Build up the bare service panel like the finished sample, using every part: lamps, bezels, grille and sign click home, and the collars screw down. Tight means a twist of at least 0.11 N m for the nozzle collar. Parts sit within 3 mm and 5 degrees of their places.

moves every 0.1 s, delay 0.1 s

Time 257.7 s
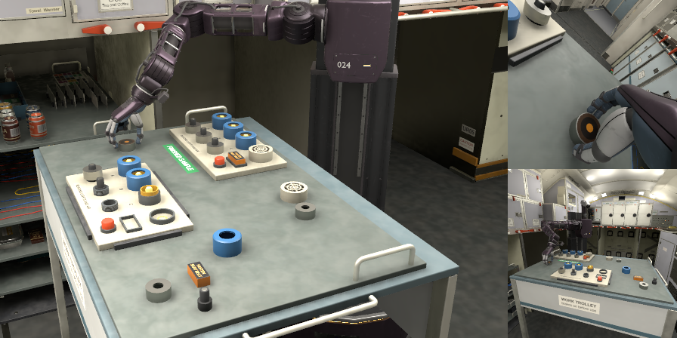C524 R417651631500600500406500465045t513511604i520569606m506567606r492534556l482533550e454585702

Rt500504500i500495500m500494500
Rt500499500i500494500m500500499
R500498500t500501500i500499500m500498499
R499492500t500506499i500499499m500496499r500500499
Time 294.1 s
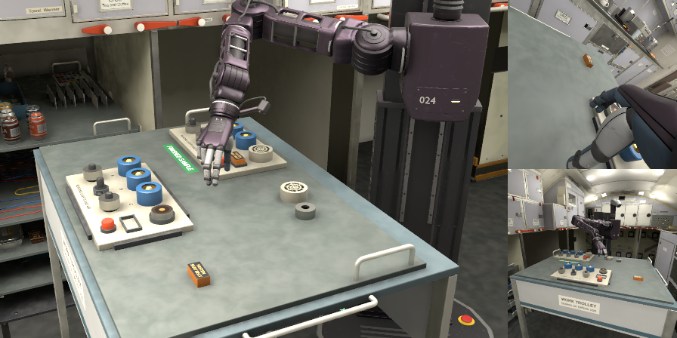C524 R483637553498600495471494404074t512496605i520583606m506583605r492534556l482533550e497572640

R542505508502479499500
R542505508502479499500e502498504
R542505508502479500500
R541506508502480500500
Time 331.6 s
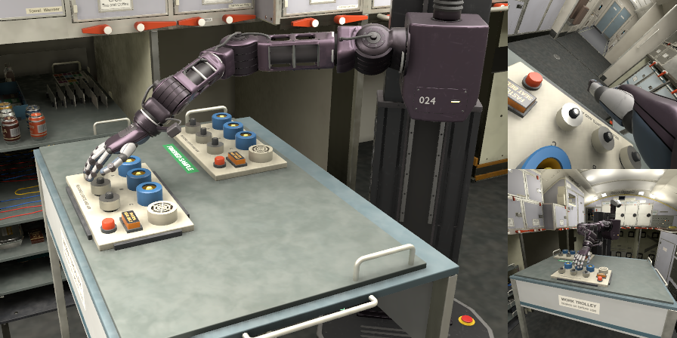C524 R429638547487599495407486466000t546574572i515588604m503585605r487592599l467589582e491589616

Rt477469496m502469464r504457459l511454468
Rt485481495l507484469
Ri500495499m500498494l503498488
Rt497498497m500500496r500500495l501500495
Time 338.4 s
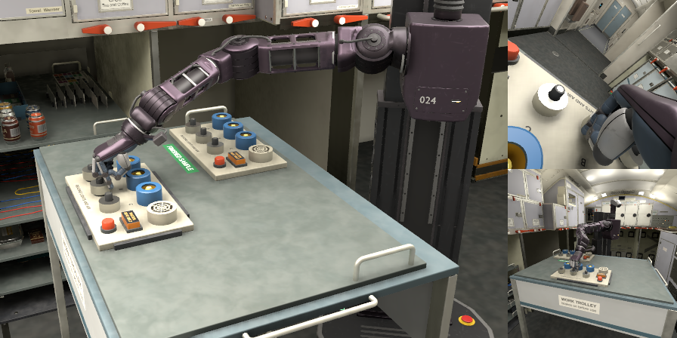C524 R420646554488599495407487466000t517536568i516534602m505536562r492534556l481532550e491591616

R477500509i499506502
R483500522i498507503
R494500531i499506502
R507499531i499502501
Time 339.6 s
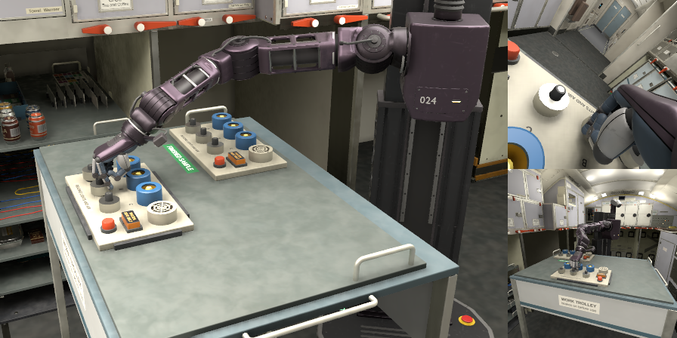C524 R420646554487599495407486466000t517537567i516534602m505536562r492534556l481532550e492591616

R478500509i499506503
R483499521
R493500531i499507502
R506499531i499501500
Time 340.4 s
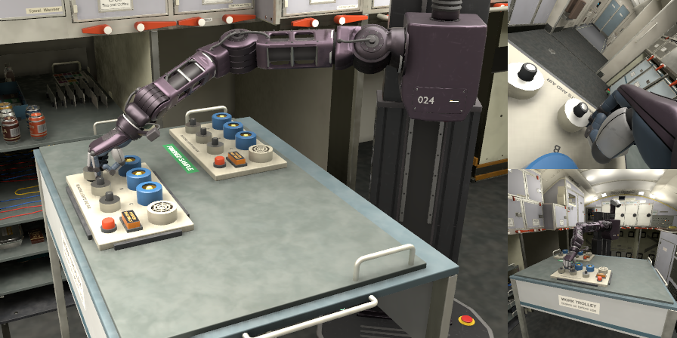C524 R418647565487599496407486467000t519537568i513548607m505536562r492534556l481532550e491588619

R511501470i501494498
R497501467i500499500
R483500480i499501501
R476500493
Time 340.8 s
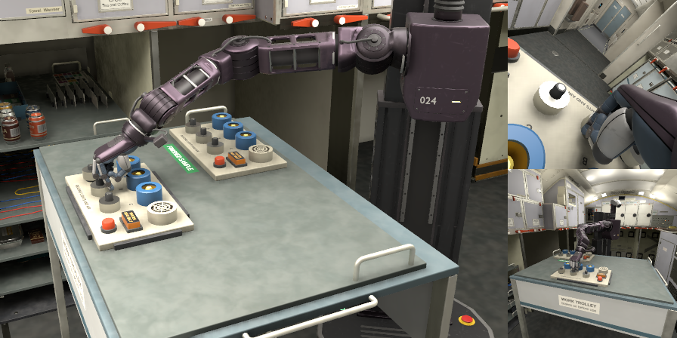C524 R420647554487599495407486466000t518537568i516534602m505536562r492534556l481532550e491591616

R477500509i499504502
R482500520i499503501
R493500530i499504501
R505499533i499501500
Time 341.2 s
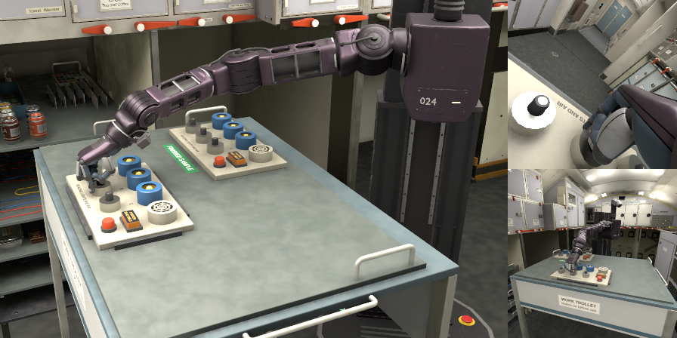C524 R413647555488599494407486466000t519537567i514542605m505536562r492534556l481532550e492597607

R517500529t499499501
R523502524t497498501i501491498
R522502508t497499500i502485496
Rt499500500i501490497
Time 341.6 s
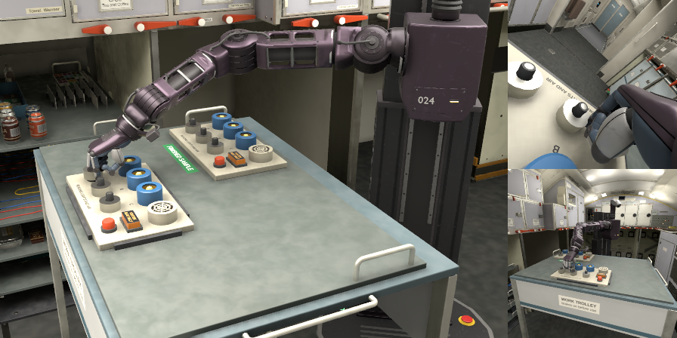C524 R417647565487599495407486467000t518537568i514544606m505536562r492534556l481532550e491588619

R505500497i501495498
R502501499i500498500
Ri500499500
hold
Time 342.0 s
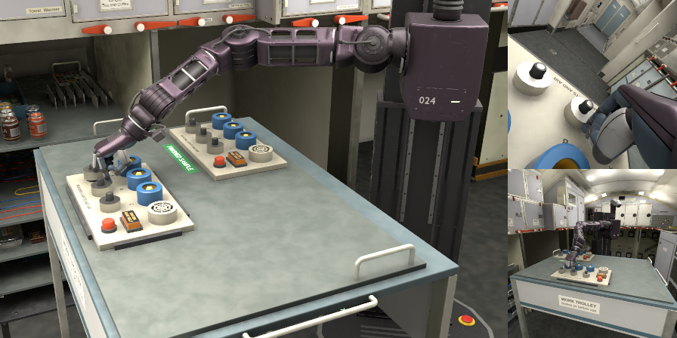C524 R419647564487599495407486467000t518537568i515537603m505536562r492534556l481532550e492586621

R503499501i500501500
R505497506
R504491509500501500500
R502483510500502501500
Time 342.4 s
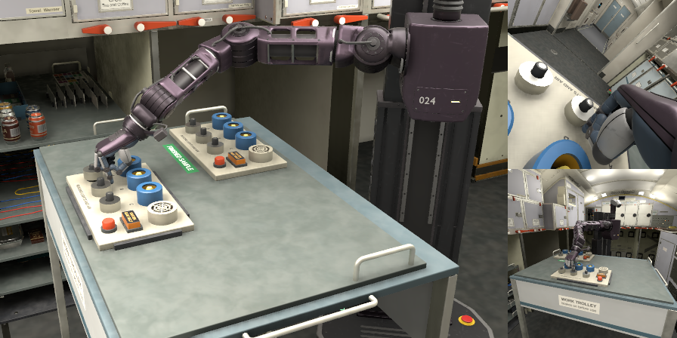C524 R420647565487599495407486466000t518537568i515537603m505536562r492534556l481532550e492584621

R497478515500506502500
R492479525499511503500
R488487534499514504500
R487497537499515504500
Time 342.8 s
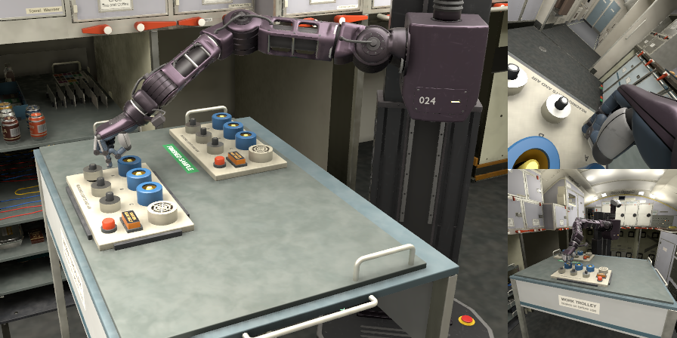C524 R418639573484599496404483476000t518536568i515537603m505536562r492534556l481532550e492578625

R490509529500513503500
R495520515500507502500
R499522496
R501514479
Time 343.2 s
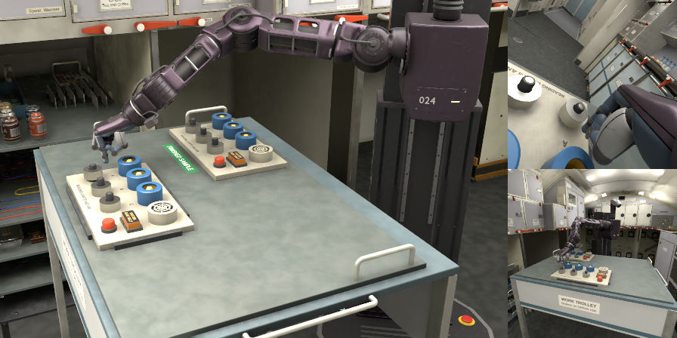C524 R414644582480598498403480490000t518536568i515537603m505536562r492534556l481532550e493576627

R498504471
R491499472
R482499482i499503501
R476500494
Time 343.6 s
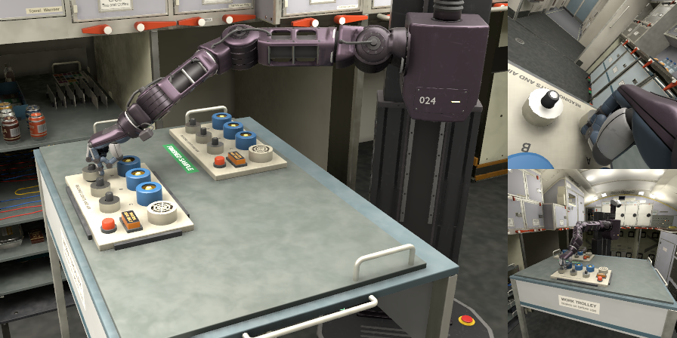C524 R412646572480598498403480490000t518536568i516534602m505536562r492534556l481532550e492586621

R477500509i499505502
R483500522i499506502
R493499530
R506499533i499505502
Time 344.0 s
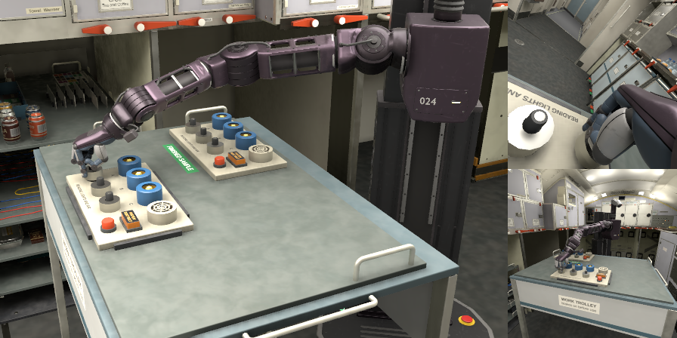C524 R404646573480598497403480489000t518537568i514543605m505536562r492534556l481532550e492594614

R519500526i500499500
R526501517i500493498
R527501496i501491498
R521500480i501491498
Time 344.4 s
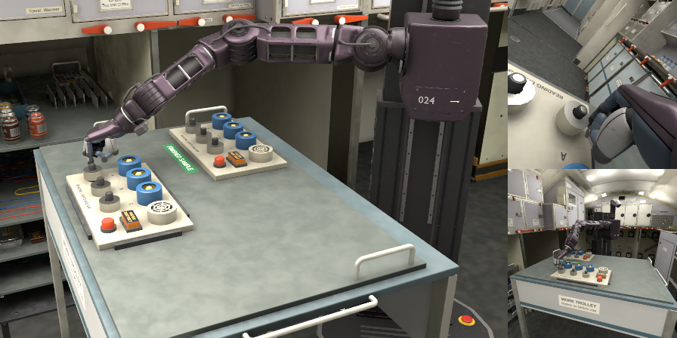C524 R410646582479598498403479490000t518537567i513547607m505536562r492534556l481532550e492583623

R509500472i501492498
R495500468
R483501480500500500500i499502501
R476500494i499505502
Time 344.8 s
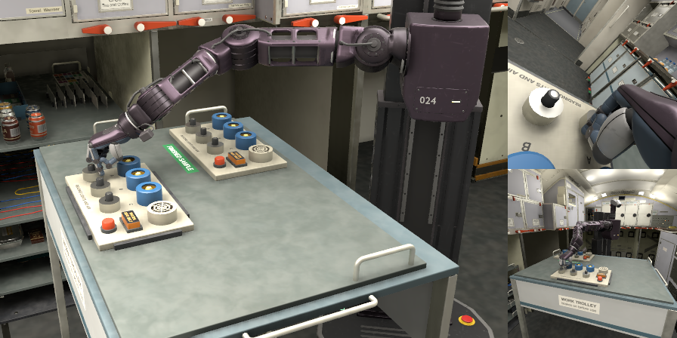C524 R412646572480598498403480490000t518537568i516534602m505536562r492534556l481532550e492586621

R477501509i499507503
R483501521i498508503
R493500529i499505502
R506498530i499501500
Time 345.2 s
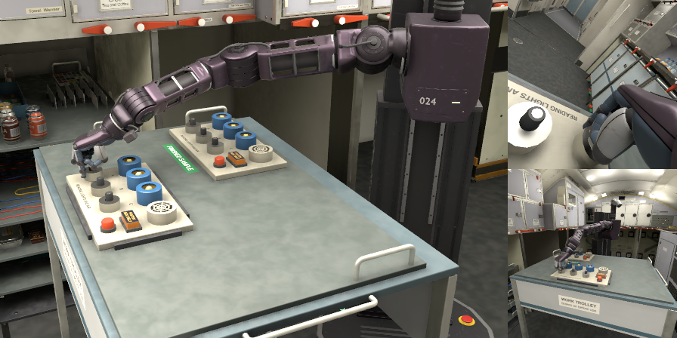C524 R404647574480598497403480490000t518537567i514544606m505536562r492534556l481532550e492595614

R517499525t499500500i500499500
R525500518t496500500i501492498
R528501498i501489497
R523500481t499500500i501489497
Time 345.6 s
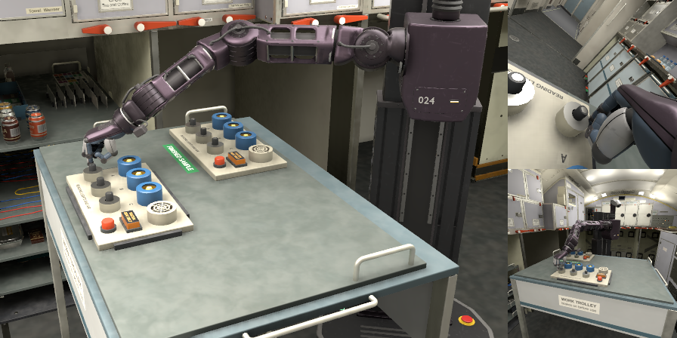C524 R409647582479598498403479491000t518537567i513547606m505536562r492534556l481532550e492583622

R510500472i501494498
R495500471i500498499
R483500481i499502501
R477500494i499504502
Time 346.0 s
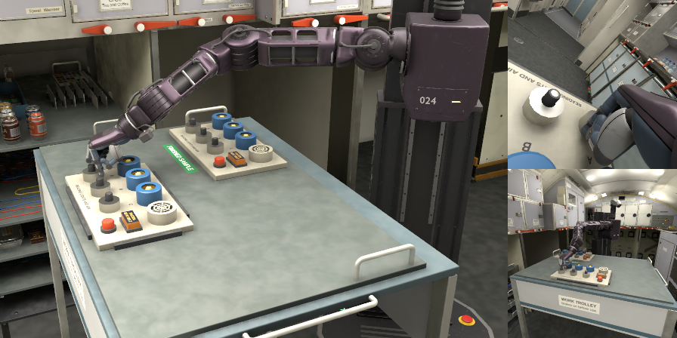C524 R412647572479598498403479490000t517536568i516534602m505536562r492534556l481532550e492586620

R477501508i499506502
R483502520
R493500530i499507503
R504500535i499506502
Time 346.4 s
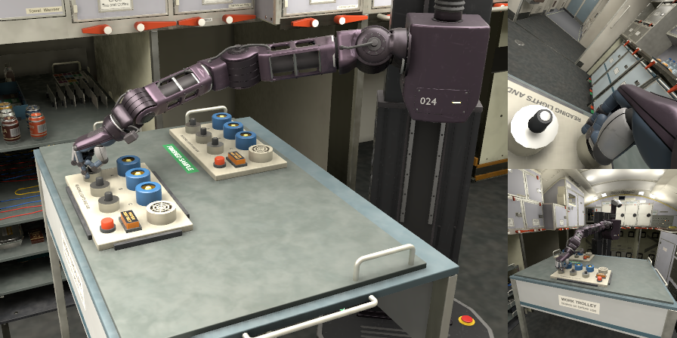C524 R404647572480598497403480490000t517537567i515540604m505536562r492534556l481532550e492595613

R517499526i499500500
R525500519i500494499
R525501505i501489498
Ri501490498
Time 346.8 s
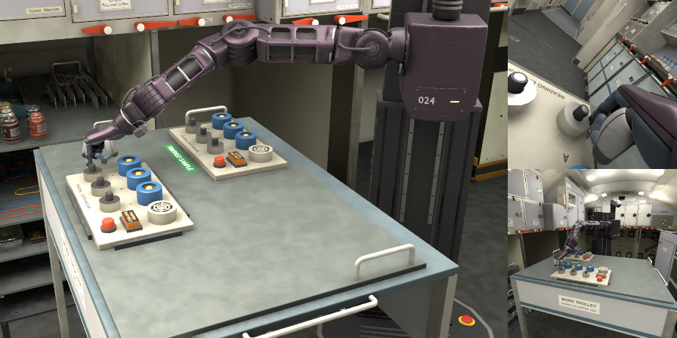C524 R409647583479598498403479491000t517537567i513550607m505536562r492534556l481532550e492583622

Ri501492498
Ri501493498
Ri501493498
R504500497i501494498
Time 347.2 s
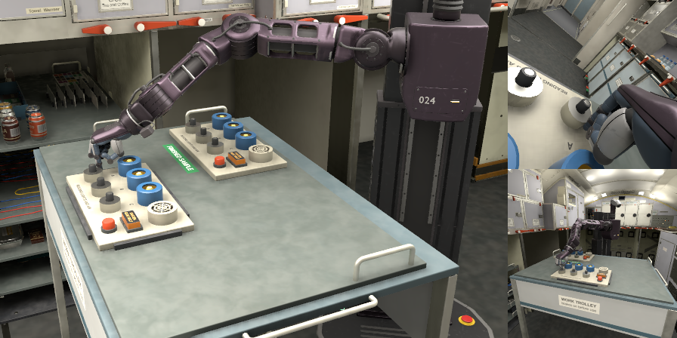C524 R411647582479598498403479491000t517537567i514541605m505536562r492534556l481532550e492580623

R507498500i501495498
R509495504
R507485506i500499500
R504477504500499500500i499503501
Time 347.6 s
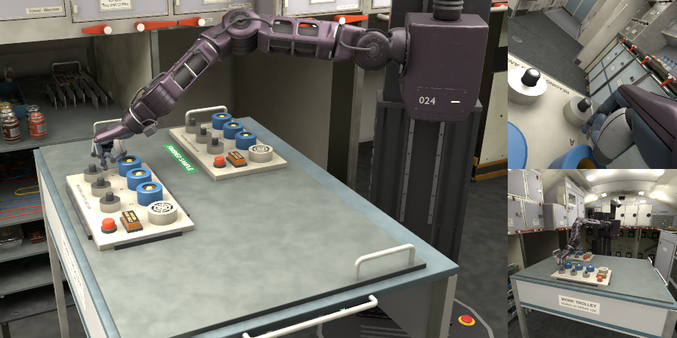C524 R414646582479598498403479490000t517537567i515536603m505536562r492534556l481532550e492577623

R499477498500493499500i499504501
R497484494501486498500i500501500
R494490492501482498500
R493493491500481498500i500503501
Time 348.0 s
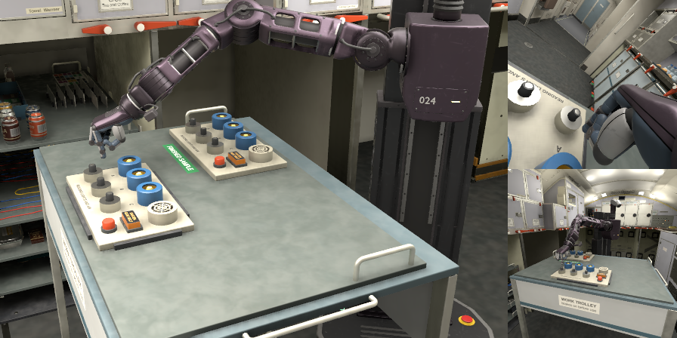C524 R413639581481598496404481478000t517537568i515537604m505536562r492534556l481532550e493571624

R492496491500481498500
R492497491501481499500i499504501
R494501491501481499500i499501500
R496504491501482499500
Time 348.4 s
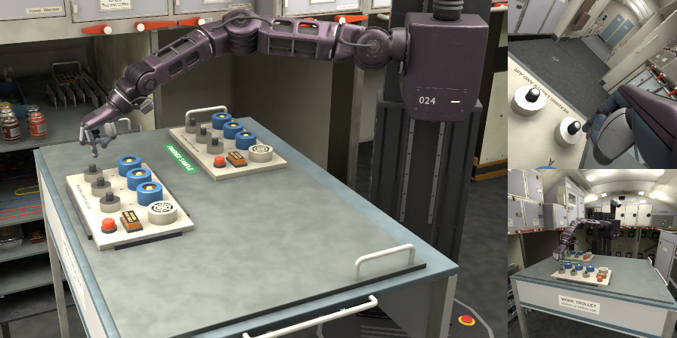C524 R409637578485599492412483455000t517537568i515538604m505536562r492534556l481532550e492578624

R498504493501487499500
Ri500501500
hold
Ri500501500
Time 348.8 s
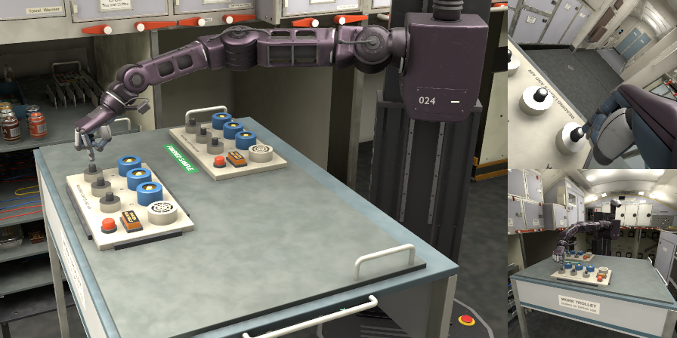C524 R408638576488599491419485443000t517536568i515537604m505536562r492534556l481532550e491586620

Ri500501500
hold
hold
R503499499i500501500
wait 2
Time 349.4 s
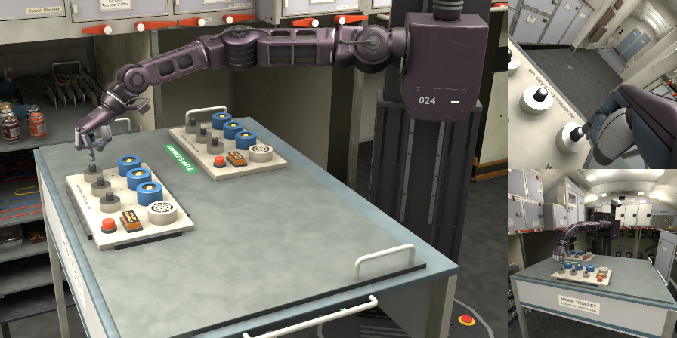C524 R408638576488599491420485443000t517536568i515537603m505536562r492534556l481532550e491586620

hold
Rt500501501i499503501
Rt500499515i499516505m500501510
Rt498485532i500533505m499510528
Rt496465534i504544501m499533539l501500500
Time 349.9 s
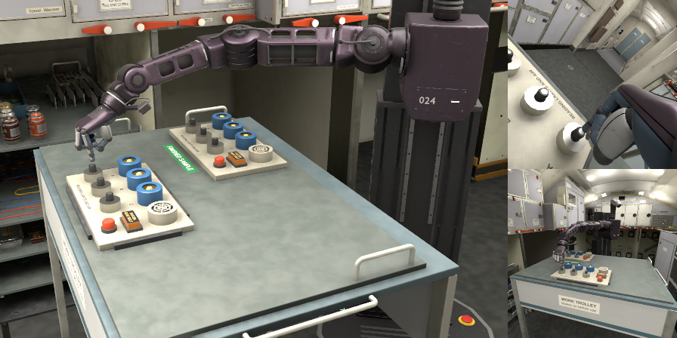C524 R408638576488599491420485443000t517537571i515541605m505536565r492534556l481532550e491586621

Rt496456520i504537497m501550530
Rt498469506i505522496m501542514
Rt499483499m501524502
hold
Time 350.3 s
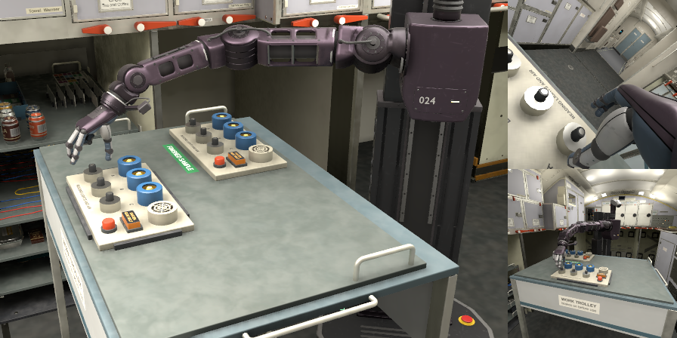C524 R408638576488599491420485443075t513496605i518586605m505582606r492534556l482532550e491586621

hold
R502506500499500501500t500512501i500486501m500489500
R502512500t500511501
R502510500i500489500m500489500
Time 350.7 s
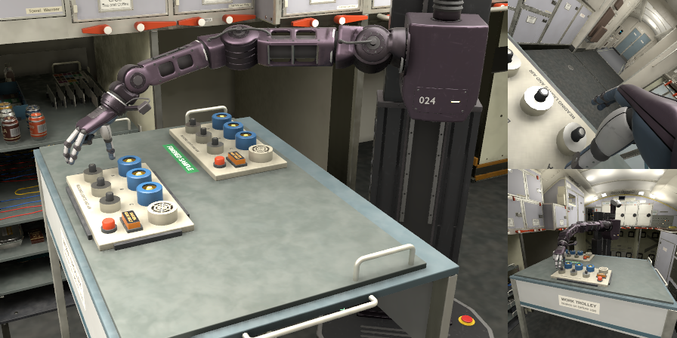C524 R408639576487599491420484443081t513493604i520585605m505587606r492534556l482532550e491586621

R502504500t500504500
Rt500501500i500500499m501500500
Rt500511500i500495500m500495499r500500498l500501499
Rt500501500i500499500m500499500r500500499
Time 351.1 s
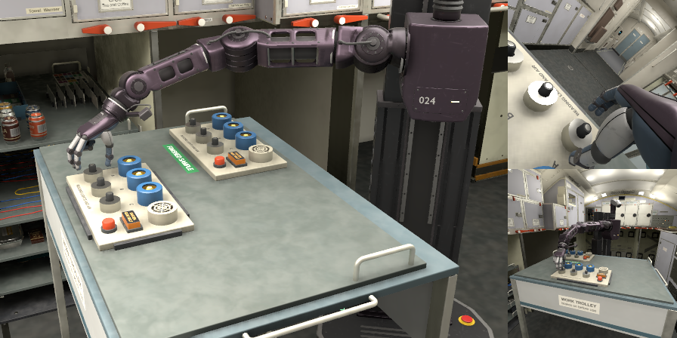C524 R408642576487599490420484443061t513502605i520574605m505577606r492534556l482532550e491587620

R502505500t500505500i500496501m500496500l500500499
R502516499t500503500i500495500m500495500l500500501
R502520499t500503500
R502512499t500503500i500496500m500495500
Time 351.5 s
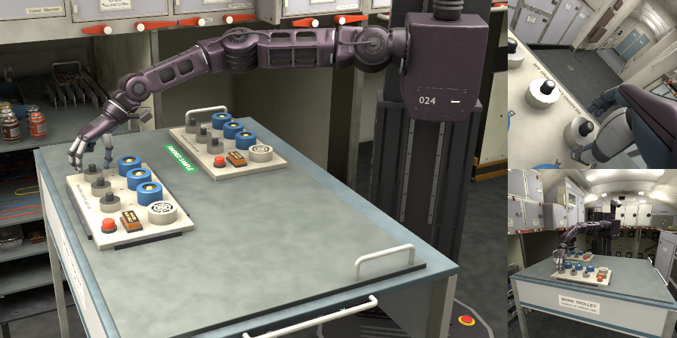C524 R408645576487599490420484443050t513508605i520570606m505572605r492534555l482533550e491588620

Rt500504500i500495500m500495500
Ri500495500m500495500
Rt500504500i500499500m500495500
Rt500504500m500495500
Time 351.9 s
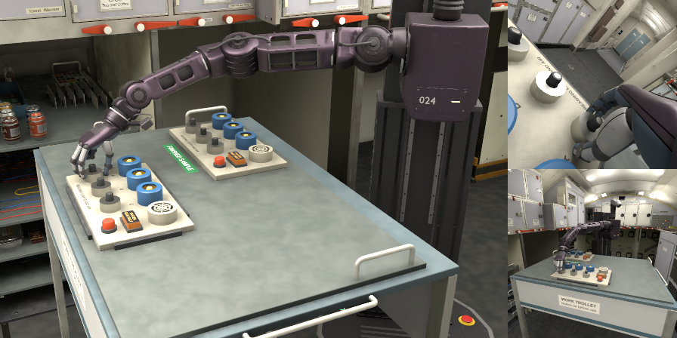C524 R408648576487599490420484443041t513511605i520565605m505566605r492534555l482533550e491590619

Rt500505500m500501500
Rt500502500i500498500m500499500
Rt500508499i499495500m500495499r500500499l501500498
Rt501513498i499492499m500491498r500500497
R502500500501504500500t501515497i499491498l501500498
R502500500501512500500t501516497i499490498m500490498l500500498
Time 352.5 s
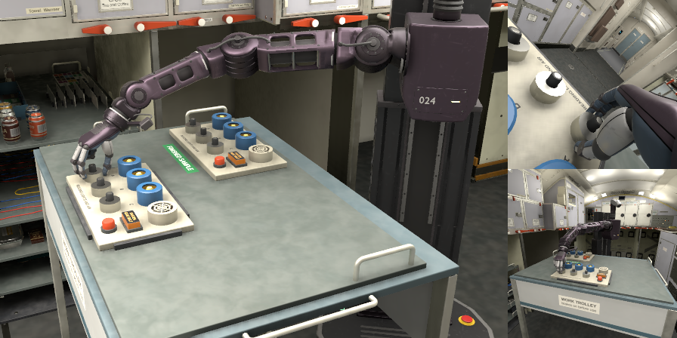C524 R408648576487599491419484443037t512514605i520564606m505564605r492534553l483533549e491590619

R502500499500518500500t502515497r499500498l500500498
R502500499499521500500r499500498l500500498
R502500499500521500500t504515497r500500498l500500498
R502500500500521501500
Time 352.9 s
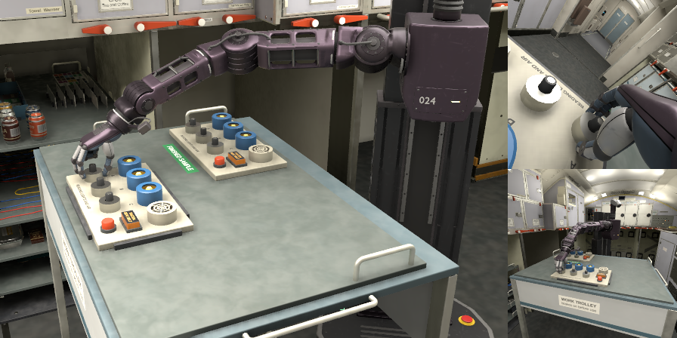C524 R408648576486599494408485463036t510515604i520563605m506565606r491534551l482533546e491588620

R502500500500522501500m499489497r500501498l500501498
R501499500500522500500
R501499500500522500500t506514498r500501498l500501498
R501499501500522500500
